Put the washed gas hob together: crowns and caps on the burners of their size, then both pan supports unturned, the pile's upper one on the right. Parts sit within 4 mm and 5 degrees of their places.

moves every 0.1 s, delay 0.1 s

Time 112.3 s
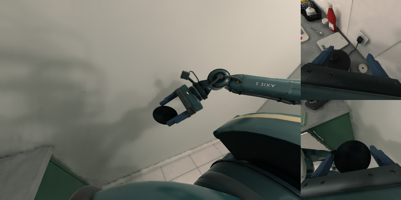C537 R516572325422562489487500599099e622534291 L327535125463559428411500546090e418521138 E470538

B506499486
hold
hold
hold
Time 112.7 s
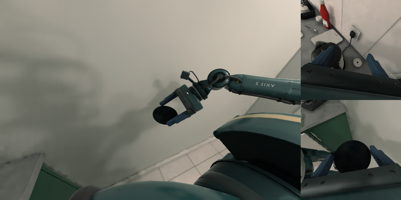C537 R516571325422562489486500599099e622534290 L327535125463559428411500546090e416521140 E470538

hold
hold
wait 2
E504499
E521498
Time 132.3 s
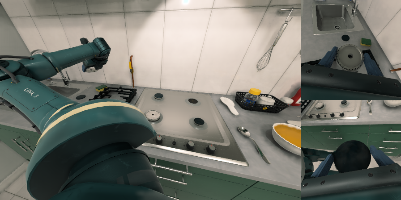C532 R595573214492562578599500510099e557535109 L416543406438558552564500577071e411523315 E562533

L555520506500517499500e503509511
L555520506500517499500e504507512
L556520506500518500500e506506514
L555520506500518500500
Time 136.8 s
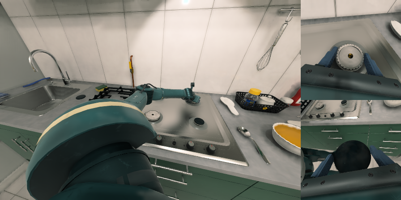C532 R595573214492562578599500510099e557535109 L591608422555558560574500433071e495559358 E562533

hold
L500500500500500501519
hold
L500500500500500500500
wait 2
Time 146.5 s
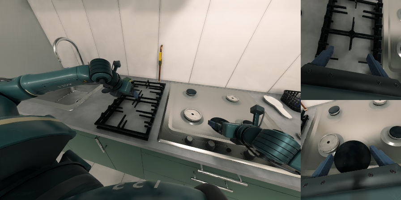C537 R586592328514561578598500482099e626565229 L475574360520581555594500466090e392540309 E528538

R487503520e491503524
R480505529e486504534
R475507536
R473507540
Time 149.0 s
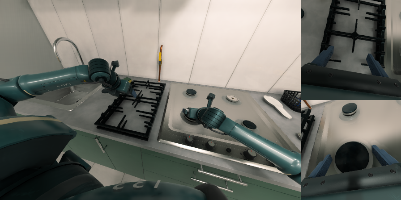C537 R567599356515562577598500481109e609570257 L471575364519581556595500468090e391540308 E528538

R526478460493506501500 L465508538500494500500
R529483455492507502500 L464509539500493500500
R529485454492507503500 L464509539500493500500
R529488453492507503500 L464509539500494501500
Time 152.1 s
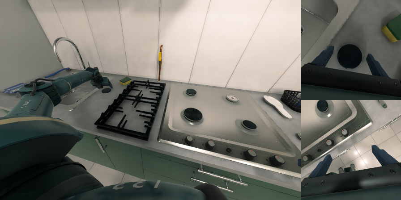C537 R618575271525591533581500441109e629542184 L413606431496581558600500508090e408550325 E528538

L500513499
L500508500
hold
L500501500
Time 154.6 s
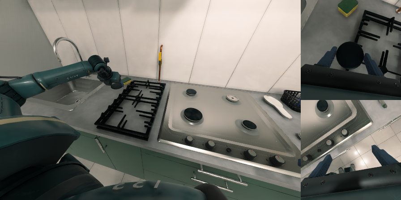C537 R618575271525591533581500441109e629542184 L451580395510580558599500483074e393541311 E528538

L543490463499507500500
L541490465500506500500
L536490469500506500500
L526493478500505499500e505497508
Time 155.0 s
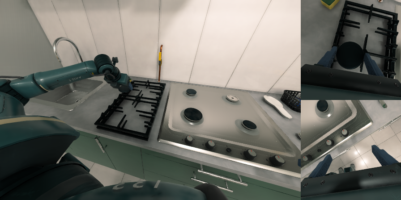C537 R618575271525591533581500441109e629542184 L468576380515581557596501473074e394541312 E528538

L516496486
L508498493
L503500498499501500500
hold
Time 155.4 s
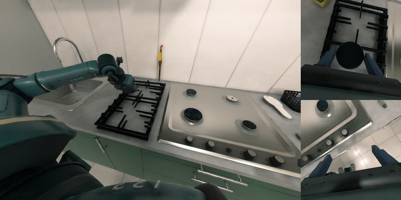C537 R618575271525591533581500441109e629542184 L474574375518581556595500470074e396541315 E528538

hold
B500499499
B502495491
B505488477
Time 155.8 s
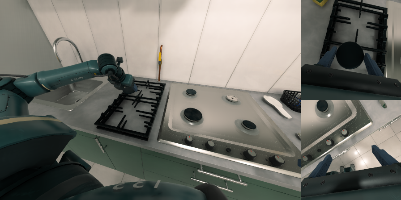C537 R618575271525591533581500441109e629542185 L474574375518581556595500469074e396541314 E528538

B507480461
R502501500500500501500 B509473447
B511469438
L501499499 B511468437
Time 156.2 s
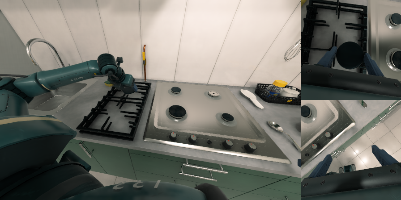C537 R618575271524591533581500441109e628542187 L474574375518581555595500469074e392541312 E528538

B511469439
L500499499501500500500 B509473448
B507480460
B504488476
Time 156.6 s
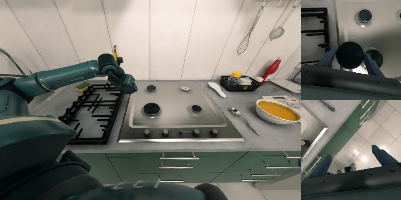C537 R618575272524591533581500441109e628542187 L474574375518581556595500470074e393541313 E528538

B502495489
B505494486
B511487470
B517479452
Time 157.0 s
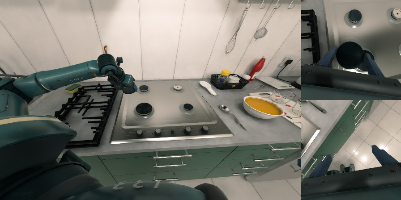C537 R618575272524591533581500441109e630542186 L474574375518581556595499469074e395541313 E528538

B521473439
B522470434
B522470435
B519473443
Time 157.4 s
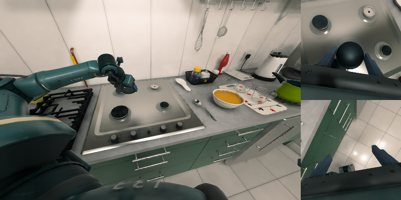C537 R618575271524591533581500441109e628542187 L474575375518581556595500469074e392541311 E528538

B515479455
B510487471
hold
hold
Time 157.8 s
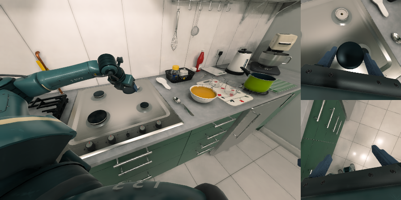C537 R618575272524591533581501441109e628542185 L474574375518581556595500470074e395541314 E528538

hold
hold
hold
hold
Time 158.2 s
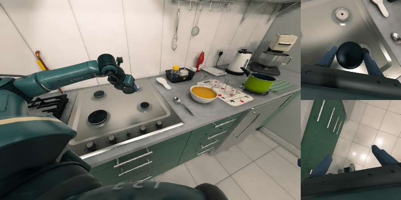C537 R618575272524591533581500441109e629542184 L474574375518581556595500469074e396541314 E528538

hold
L501502505
L502506511500499500500
L503512521500497500500
L504516530500496500500
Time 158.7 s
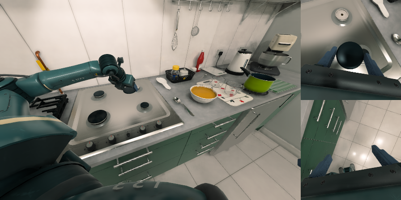C537 R618575272524591533581500441109e629542184 L474576377518581556595500470074e397541316 E528538

L505521539500496500500
L505523544500495500500
L505523545501495500500
L506522546501495500500
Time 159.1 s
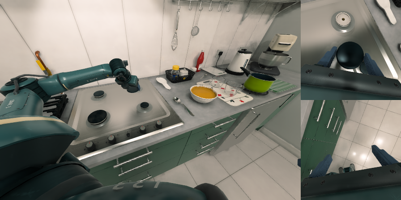C537 R618575272524591533581500441109e629542184 L476584392514581557597500476074e404545322 E528538

L506518543501495500500
L505514537500496500500
L503509526501497500500
L502505517
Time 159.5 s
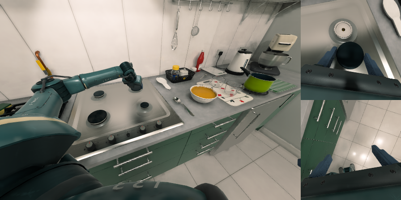C537 R618575272524591533581500441109e629542184 L479592410510581557599500483074e416549330 E528538

L501502508
L500500502500500500500
L500499500
hold
hold
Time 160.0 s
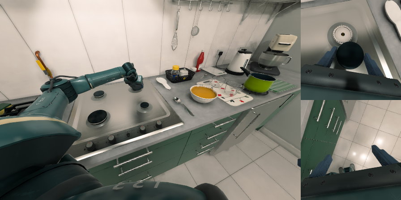C537 R618575272524591533581500441109e629542184 L479593415509581558599500484074e419550332 E528538

hold
hold
L499499500
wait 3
L499501504
L497503510
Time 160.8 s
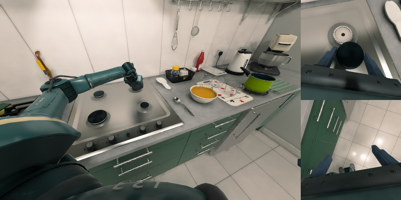C537 R618575272524591533581500441109e629542184 L479593415509581558599500484074e419550332 E528538

L494506520e509497505
L491508528e515498508
L489509533e519502508
L490510532e522505508
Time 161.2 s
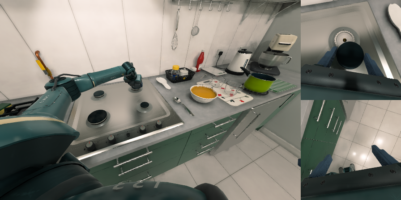C537 R618575272524591533581500441109e629542184 L477595423509581558599500484074e423549334 E528538

L492511525
L495510516
L497511508
L498511503
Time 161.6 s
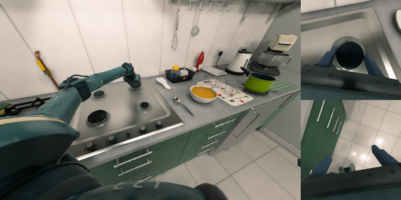C537 R618575272524591533581500441109e629542184 L474600433509581558599500484074e431552336 E528538

L500511501
L500509500
L500505500
hold
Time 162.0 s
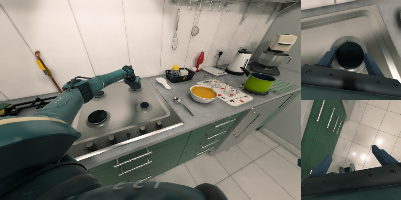C537 R618575272524591533581500441109e629542184 L473604434509581559599500485074e432553336 E528538

hold
L500502500499500501517
hold
L500501500500500500500
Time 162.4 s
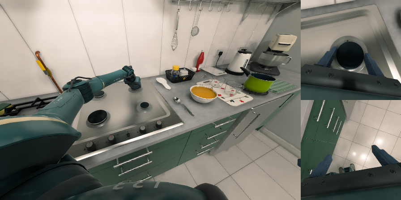C537 R618575272524591533581500441109e629542184 L473605434509581558599500485079e432553337 E528538

hold
R499500501500500500460 L500499500
R498500504500498500460 L500493500
R495501509500495500460 L501486500500501500460
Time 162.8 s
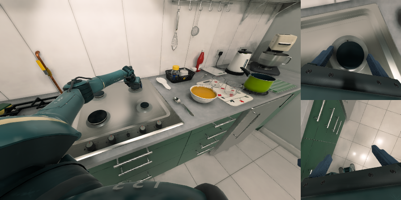C537 R618575272524591533581500441102e629542185 L473605434509581558599500485091e432553337 E528538

R490502517499490500460 L504480496499504500460
R485503525499486500460 L509479492499508500460
R482504530499484499464 L514483488498513501463
R480504533499482499500 L519487484498518501500
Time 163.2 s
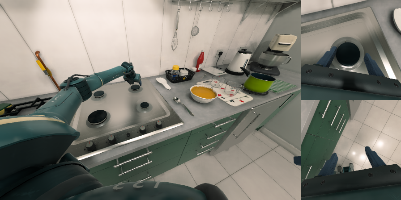C537 R613576280519592535589500454066e632546196 L476597432514581557597500477067e430550336 E528538

R479504534499481500500 L520490482497520501500
R479504534499481500500 L520492482497519501500
R479504534499481500500 L520493482497519501500
R479504534499480499500 L520493481498519501500
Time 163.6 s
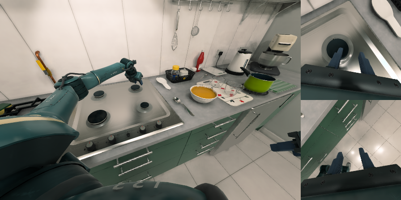C537 R606578292510592537597498477044e632550208 L483593425525583549589501454043e428549336 E528538

R479504534499481499500 L520494481498519501500
R479504534499481500500 L520495480498519502500
R479504533499481500500 L521496480498520502500
R480505533500481500500 L520497480499520502500
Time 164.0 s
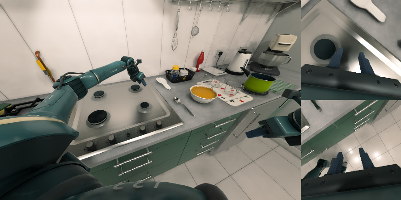C537 R597580307501593536600498505044e630553225 L491590417535585539573501432043e427549336 E528538

R479504533500481500500 L520498480499519502500
R479504533499481500500 L520499480499519503500
R480504533499481500500 L520499480499519503500
R480504533499481500500 L520499480499520502500
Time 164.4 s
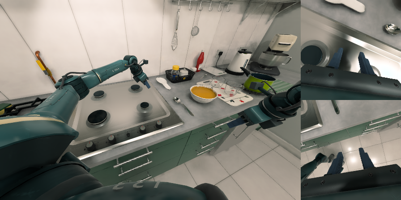C537 R588581321491594533595498532044e625555239 L499589409542587527551503414043e429549336 E528538

R480504532500481499500 L519499480499519502500
R479504533500481499500 L519500480499519503500
R480504533499481500500 L519500479499519503500
R480504532499482500500 L519499480499519502500
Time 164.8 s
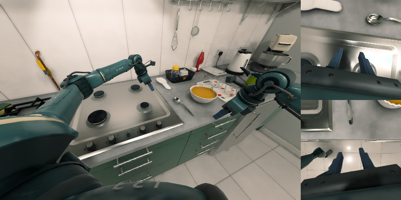C537 R580583335483594528582498557044e617554254 L508589400544589514524503403043e433549337 E528538

R480504532500482499500 L519499480499519502500
R480504532500481499500 L518499480499519503500
R481504530499482500500 L518500479499519503500
R484503527499485500500 L518500480499519503500
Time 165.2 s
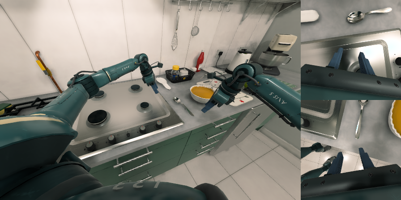C537 R571585348476595520563499577044e605552267 L515588392543590501497503400043e439549339 E528538

R489502520500489499500 L518499480499519503500
R493501512501493499500 L518498480499519502500
R497501506501497500500 L517499481499518502500
R499500502500499500500 L515499483499516502500
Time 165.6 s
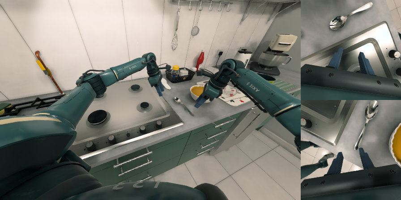C537 R566586357473595515549500587044e594548276 L523588383538592489469501405043e446548340 E528538

L511499488500511502500
L506500493500507501500
hold
L501500499
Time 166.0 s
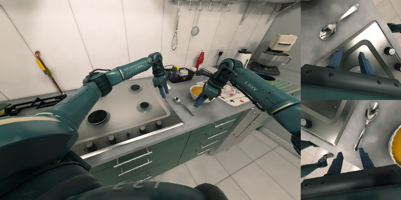C537 R566586357473595515548500588044e593548277 L528588378533593482453500412043e452548340 E528538

hold
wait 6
B499502503
B495506511
R499500500 B490513523
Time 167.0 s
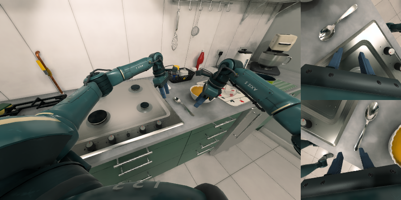C537 R566586357473595515548500588044e593548277 L528588377533593482452500412043e451548340 E528538

B485520535
B481525545
B477529553
B475532558
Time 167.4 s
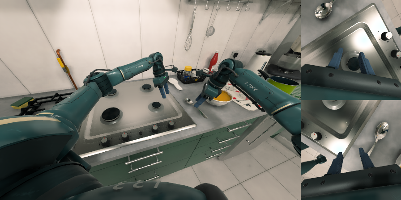C537 R566586357473595515548500588044e593548276 L528588377533593482452500412043e451548340 E528538

B474534561
B474534561
R500500500 B475532558
B477529553
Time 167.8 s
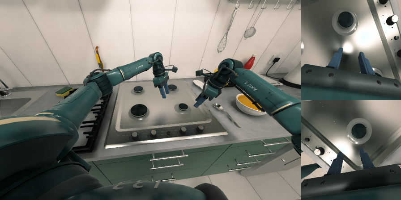C537 R566586357473595514548500588044e593548276 L528588377533593482452500412043e452548340 E528538

B481524545
B485519535
B490513523
B496506511
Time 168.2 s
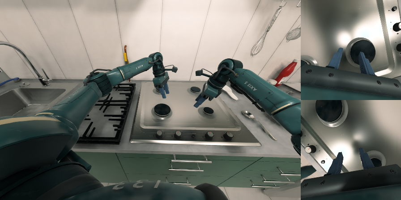C537 R566586357474595514548500588044e593548277 L528588377534592482452500412043e452548340 E528538

B499504506
B499507510
B497513519
B496520529
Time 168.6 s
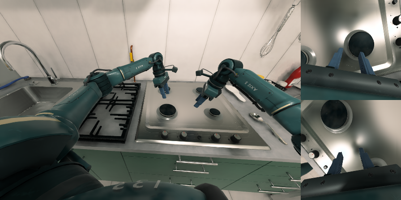C537 R566587357473595515548500588044e592548277 L528588377533593482452500412043e451548341 E528538

B495526537
B494530543
B492533549
B492535551
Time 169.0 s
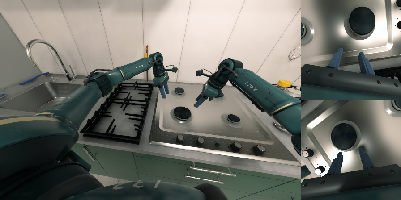C537 R565587357473595515548500588044e593548276 L528588377533593482452500412043e451548340 E528538

B491536553
B492536553
B492535551
B493533548
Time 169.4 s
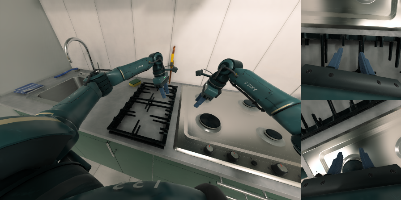C537 R566586357473595514548500588044e593548276 L528588377533593482452500412043e452548340 E528538

B493529543
B495524536
B496519527
B497513519
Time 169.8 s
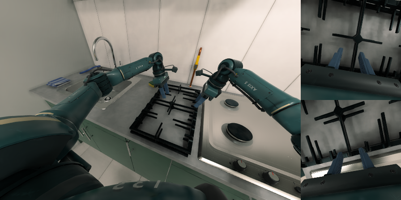C537 R566586357474595514548500588044e594548276 L528588377534592482452500412043e452548340 E528538

B498507510
hold
hold
hold
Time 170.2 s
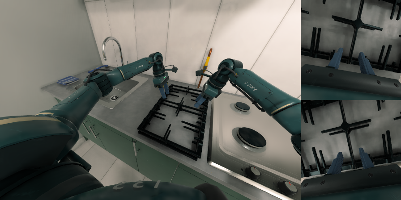C537 R566586357474595515548500588044e593548277 L528588377533593482452500412043e452548340 E528538

hold
hold
E490500
E466500
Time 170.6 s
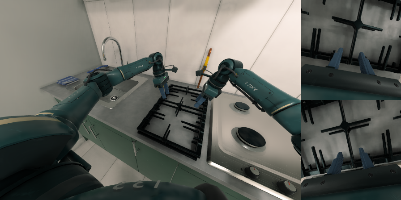C537 R566586357473595515548500588044e593548277 L528588377533593482452500412043e452548340 E528538

E432500
E401500
E384500
E386500
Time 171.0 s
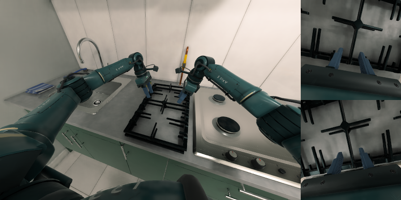C537 R537586368471595508528500596044e581548295 L495588380536593490473500404043e429548327 E515538

E406500
E441500
hold
hold
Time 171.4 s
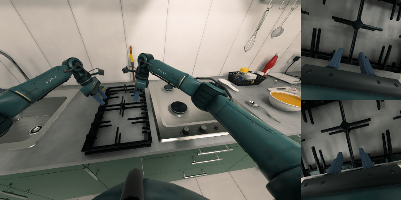C537 R475586370470595495484500599044e547548323 L433588362537593506516500401043e396548287 E490538

hold
hold
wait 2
R502504499 L502504498
R504509498 L504509497
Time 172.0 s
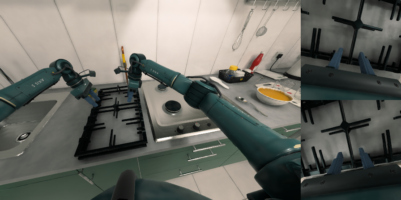C537 R472586369470595495482500598044e545548324 L430588361537593507518500402043e394548284 E489538

R504515498 L504514497
R503517498 L503517497
R501519498 L501518498
R501518499 L501518499
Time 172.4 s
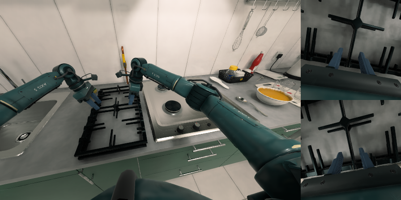C537 R474592368470595495482500598044e547551324 L432593360537593507518500402043e394550283 E489538

R500515500 L500515500
R500512501 L500512500
R500507500 L500507500
hold
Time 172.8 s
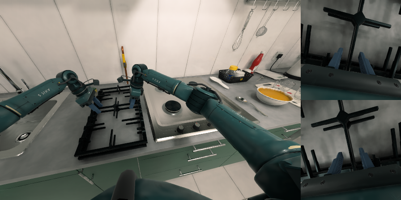C537 R474598368470595494482500598044e548554323 L432599359537593507518500402043e394553283 E489538

R500500500
hold
R499500500500500501460 L500500500500500500460
R500500500500500501460 L500500500500500500460
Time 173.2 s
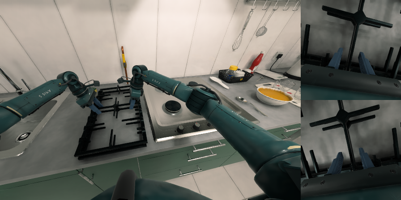C537 R474599368470595495482500598044e548555323 L432600359537593507518500402043e394553283 E489538

R501500500500500500460 L500500500500500500460
L500500500500500500466
hold
hold
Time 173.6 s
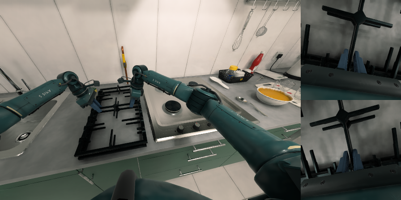C537 R474599368470595495482500598009e548555323 L432600359537593507518500402011e394553283 E489538

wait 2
R499499499 L500499500
R500494499 L500494500
R500487499 L501486500
R503475500 L503475501500500501500
